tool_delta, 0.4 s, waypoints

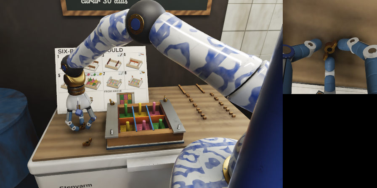R -235 456 605, -2 100 0, -98 -2 21, 30, tips 0 -23 147, 20 12 147, -20 11 146. Base. Camera 1336, 0 46 89, 100 -1 0

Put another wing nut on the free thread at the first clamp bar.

R500500500500500500489t500507500i496498500m504498500 B500500500
